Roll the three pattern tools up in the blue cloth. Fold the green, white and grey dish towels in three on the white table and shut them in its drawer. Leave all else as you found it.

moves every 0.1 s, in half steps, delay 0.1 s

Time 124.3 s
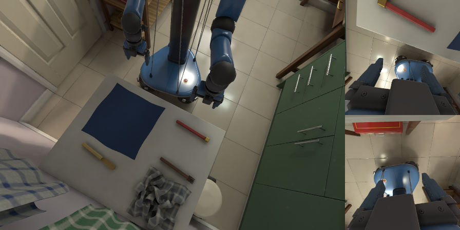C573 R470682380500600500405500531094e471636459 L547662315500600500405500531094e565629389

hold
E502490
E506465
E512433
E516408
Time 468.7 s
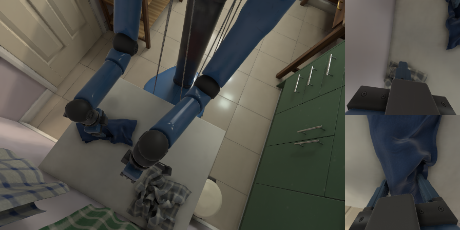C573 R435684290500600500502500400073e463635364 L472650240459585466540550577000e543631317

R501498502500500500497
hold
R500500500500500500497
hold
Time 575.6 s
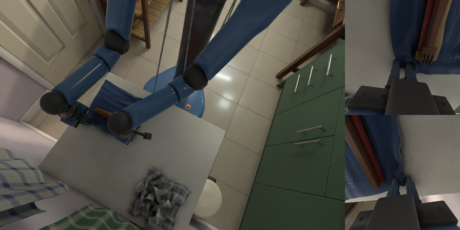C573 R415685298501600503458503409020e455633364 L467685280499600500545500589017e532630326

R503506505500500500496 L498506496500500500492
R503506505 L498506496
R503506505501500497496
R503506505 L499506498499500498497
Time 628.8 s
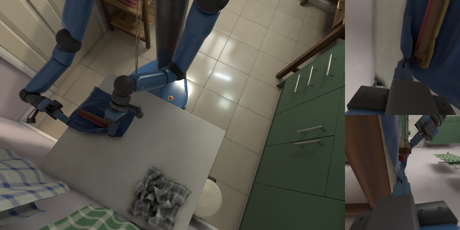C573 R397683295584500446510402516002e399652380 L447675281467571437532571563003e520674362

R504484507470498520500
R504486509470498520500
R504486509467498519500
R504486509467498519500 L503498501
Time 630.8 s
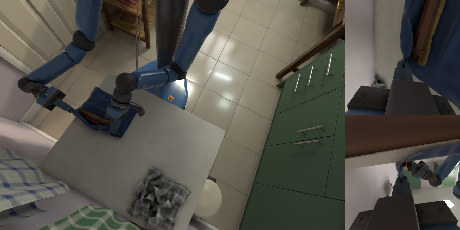C573 R402673306587500450550506587002e408663391 L449675283468570436531572562003e522674363

R504500509467500519500 L503500505498500501500
R504502509469498518500 L503500505498500501500
R504502509469498518500 L503500505498500501500
R504502509469500518500 L504500504498500501500
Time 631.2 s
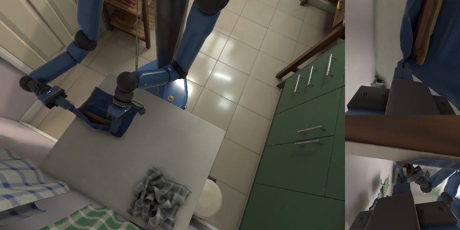C573 R403674308587500451546534582002e409664392 L450675284468569435531573561003e523675365

R504502509469500518500 L504500504498500501500
R504502509467498519500 L503500505498500501500
R504502507467498519500 L503502505498500501500
R504504507469498518500 L503502505498500501500
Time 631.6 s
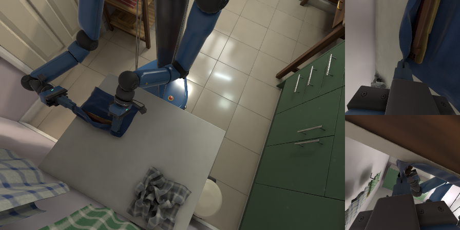C573 R404674310588500452539560570002e410665394 L451675285467568434530574560003e525675366

R504506507468498516500 L503500505496500502500
R504506507468498516500 L503500505
R504506507467498519500 L503502505
R504506507467498519500 L502502504498502501500
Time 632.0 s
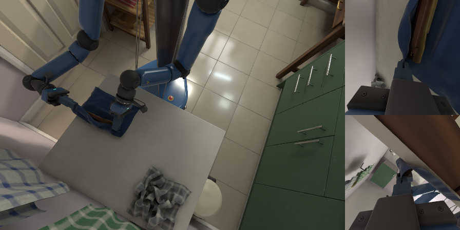C573 R405675311588500453529580553002e410665394 L451675286467566433530575559003e526675367

R503506505468498516500 L502502504
R503506505470498515500 L503502505498500501500
R503504505476498514500 L503500505
R502504504481498512500 L502500504498500501500
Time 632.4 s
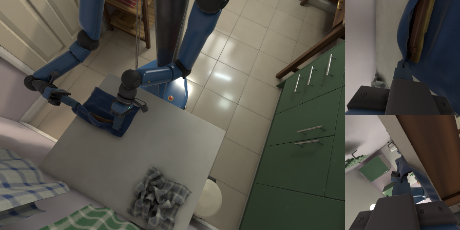C573 R406677313589499454518592534002e410665394 L452676287466565432530576558003e528676369

R501502502
hold
R500500500500500500500
hold
hold
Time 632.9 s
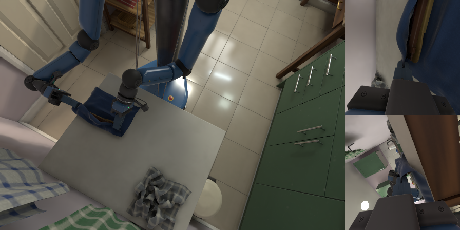C573 R406677313589500455512597523002e410665394 L452676287466565432529576558003e528676369

hold
R501500502496500502500 L502500499
R499500503493500504500 L506500499498500501500
R498502505489500505500 L509502500497500504500
R498502505487500506500 L511504499
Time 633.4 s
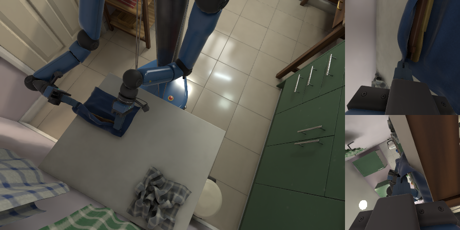C573 R406678314589500455510598520002e410666395 L453676287465564431529577557003e529676370

R498502505487500506500 L511504499496500502500
R497502504487500506500 L511504499
R497502504489500505500 L511502499498500501500
R497500504491500504500 L506500499498500501500
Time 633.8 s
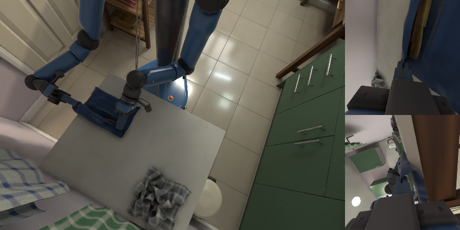C573 R405678315589500455505599510002e410666395 L455677287464562430528578556003e532676372

hold
L502500499
hold
hold
R503502501493502504500
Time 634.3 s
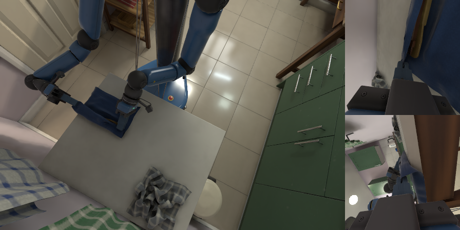C573 R405678315589500455504600507002e410666395 L456677287464562430528579555003e533676372

R503504501486502507500
R503504501479500512500
R505504502476500514500
R505506502479500511500
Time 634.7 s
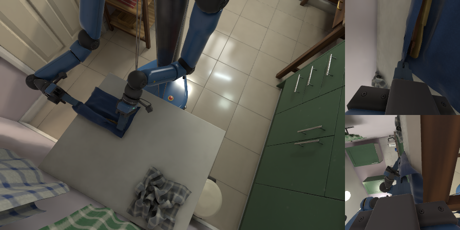C573 R405679315589500454499600497002e411666396 L456677287464562430528579555003e533676372

R503504501484500508500
R502502499491500504500
hold
hold
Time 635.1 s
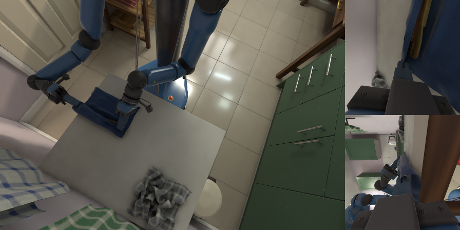C573 R406680315589500454492599485002e411666396 L456677287464562430528579555003e533676372

hold
R501500502500500500510
hold
hold
hold
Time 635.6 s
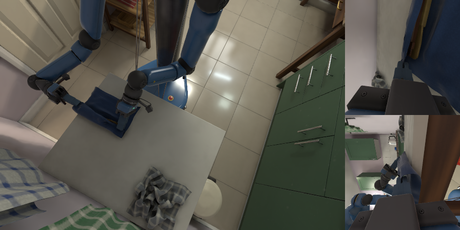C573 R406680315589500454492599485006e411667396 L456677287464562430528579555003e533676372

hold
hold
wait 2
R491498504
R480500510
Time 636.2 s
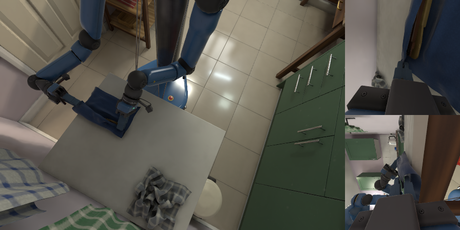C573 R406680315589500454492599485012e411667396 L456677287464562430528579555003e533676372

R472500516501498502500
R467500519503498501504
R473500513509498496500
R483500506518500491508
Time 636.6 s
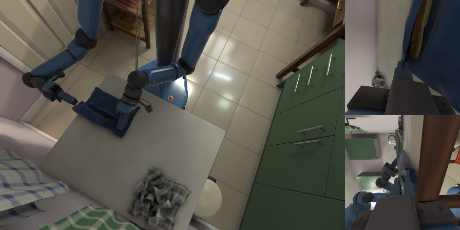C573 R400680319589501455493599487012e408665396 L456677287464562430528579555003e533676372

R491498500527500487500
R496498497532500484504
R498498496532500484500
R498498496532500484504
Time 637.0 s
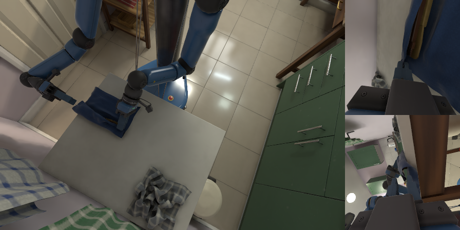C573 R398680319589500455503600508024e406664395 L456677287464562430528579555003e533676372

R498498496534500483500
R498498496534500483504
R498496496532500484500
R498496496532500484503
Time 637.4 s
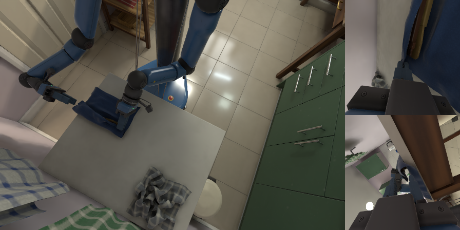C573 R397680318589500455516593533032e405663394 L456677287464562430528579555003e533676372

R498498496532500484500
R498498496532500484504
R498498496532502484500
R498498496532502484504
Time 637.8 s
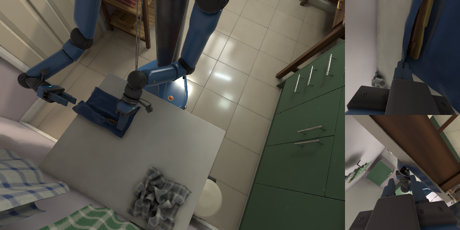C573 R397679317589500455527579555039e404662393 L456677287464562430528579555003e533676372

R499498498532500484500
R498498496532500484504
R498498496532500484500
R498498496532500484503
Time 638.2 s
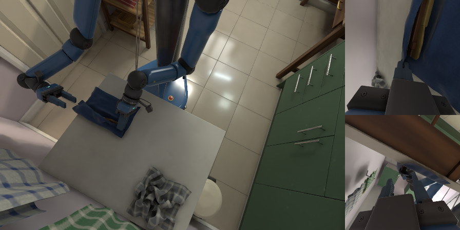C573 R396679316589501455536559572047e404662393 L456677287464562430528579555003e533676372

R500498496532500484500
R500498496532500484504
R498496496532500484500
R496496497534500483504
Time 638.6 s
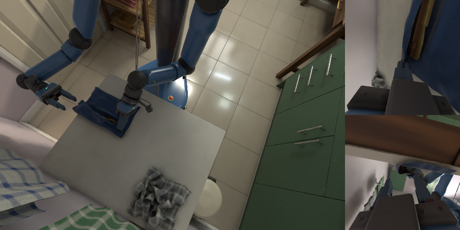C573 R396679315589501455542534584054e403661392 L456677287464562430528579555003e533676372

R498498496532500484500
R498498496530500485500
R499498498525500488500
R500498500518500491500
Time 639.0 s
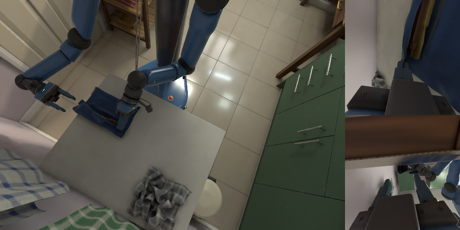C573 R396678315590501455544507589058e403661391 L456677287464562430528579555003e533676372

R500500500511502495500
hold
hold
hold
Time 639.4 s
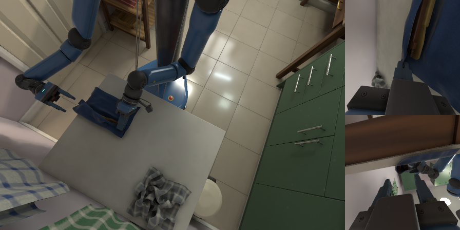C573 R396678314589501455545500589058e403661392 L456677287464562430528579555003e533676372

R510500502497500499511
R522500500497500499516
R535500494
R545500487
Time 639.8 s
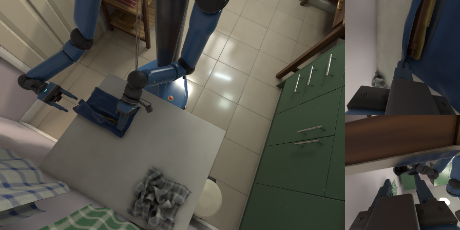C573 R399678314589500455545501589058e405662393 L456677287464562430528579555003e533676372

R548502480
R547502477
R543504479
R538506483
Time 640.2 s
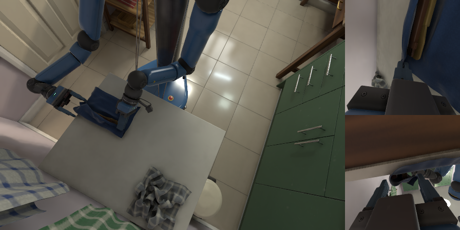C573 R409679310589500455545501589074e411665393 L456677287464562430528579555003e533676372

R523508488
R507508496
R500506500
hold
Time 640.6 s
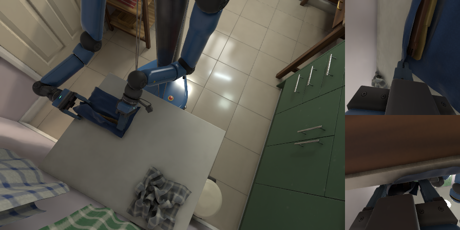C573 R414680308589500455545501589074e414666393 L456677287464562430528579555003e533676372

hold
hold
R500500500500500500496
hold
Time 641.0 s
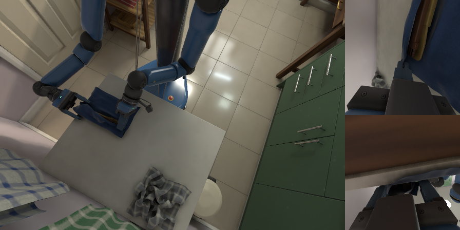C573 R414681308589500455545501589074e414666393 L456677287464562430528579555003e533676372

hold
hold
hold
R500498500500500500496
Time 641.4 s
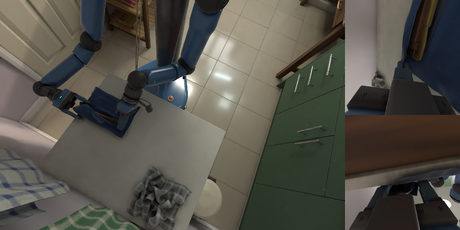C573 R413681308589500455545501589070e414666393 L456677287464562430528579555003e533676372

hold
R500500500500500500496
hold
R501500502500500500496
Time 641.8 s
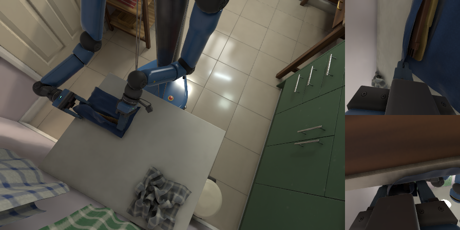C573 R413681308589500455545501589062e413666393 L456677287464562430528579555003e533676372

hold
R500498500500500500496
hold
R500500500500500500496
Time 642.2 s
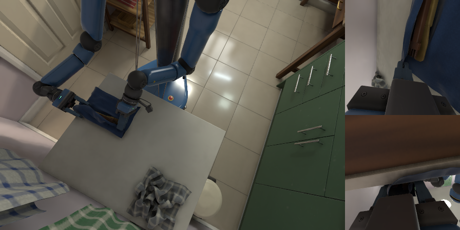C573 R413681308589500455545501589054e414666393 L456677287464562430528579555003e533676372

hold
R500500500500500500496
hold
R500498500500500500496
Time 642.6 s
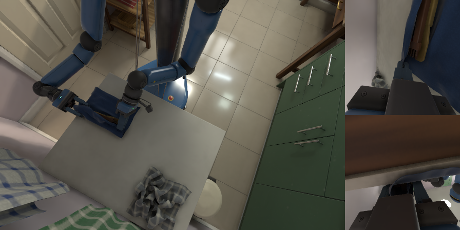C573 R413681308589500455545501589046e413666393 L456677287464562430528579555003e533676372

hold
R500500500500500500496
hold
R501500502500500500496
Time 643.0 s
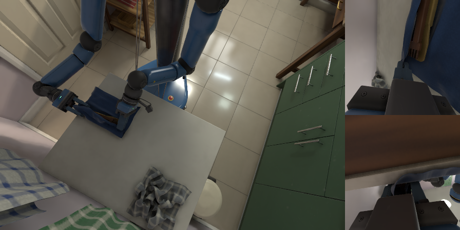C573 R413681308589500455545500589038e413666393 L456677287464562430528579555003e533676372

hold
R500498500500500500496
hold
R500500500500500500496
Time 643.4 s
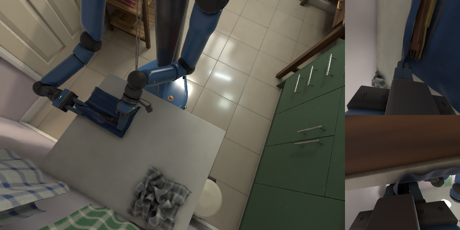C573 R413681308589500455545501589031e414666393 L456677287464562430528579555003e533676372

hold
R500500500500500500496
hold
R500500500500500500496
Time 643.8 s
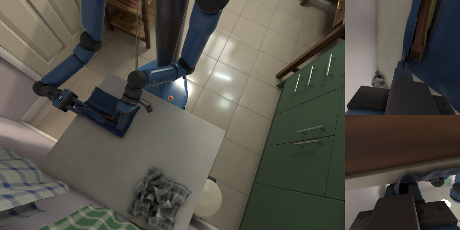C573 R413681308589500455545500589029e413666393 L456677287464562430528579555003e533676372

hold
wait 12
R501498502496498504500 L502500504
R504496503490498507500 L503498505
R504494503485500510505 L504496507
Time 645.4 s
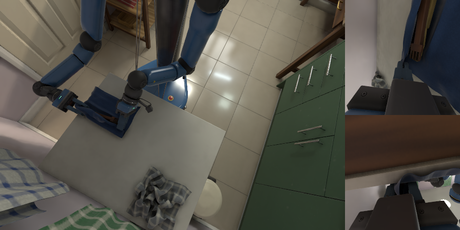C573 R413681308589500455545502589029e413666393 L456677287464562430528579555003e533676372

R502494504481500512500 L504496509
R502494504479500513500 L504496509
R503494505478500513500 L504496509
R503494505478500513500 L504496509
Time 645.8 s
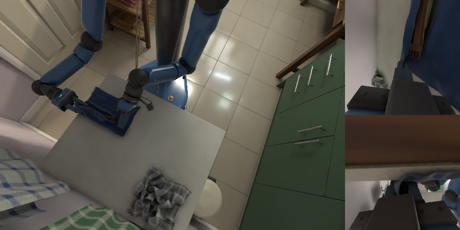C573 R414680308589502455544516588029e414667394 L456677289464562430528579555003e534677373

R502494504479498511500 L504496509
R502494504479498511500 L504496509
R502492504478500513500 L504498509
R503494505478500513500 L505498511
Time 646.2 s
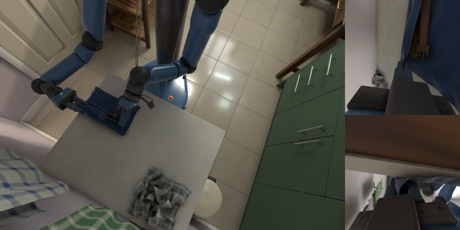C573 R414678309589503455541537584029e415667395 L458676291464562430528579555003e535677374

R503494505479500512500 L505496511
R502494504479498511500 L504496509
R502496504477498512500 L504498509
R502496504477498512500 L504500509
